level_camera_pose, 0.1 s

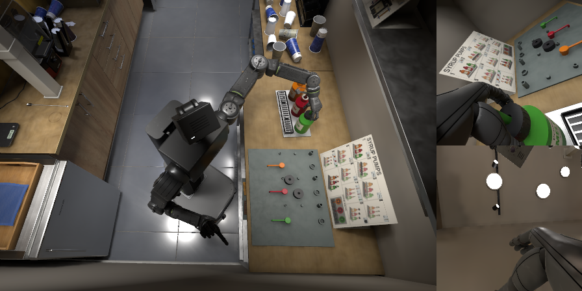R -6 902 41, 55 -57 -61, -45 -82 36, 81, tips 13 -10 103, 18 89 104, 3 90 105, -11 90 102, -24 88 86. L 497 1104 701, 0 100 0, -40 0 91, 71, tips 13 6 105, 21 -76 107, 6 -81 105, -9 -34 55, -18 -33 50. Base. Camera 1275, -1 91 42, 100 1 0
R499726260555443439455418536081t500500500i500500500m500500500r500500500l500500500 L624776425500600500460500591071t500500500i500500500m500500500r500500500l500500500 B500500500

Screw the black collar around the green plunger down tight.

L626776424500600501422499562076i499492499m499497500
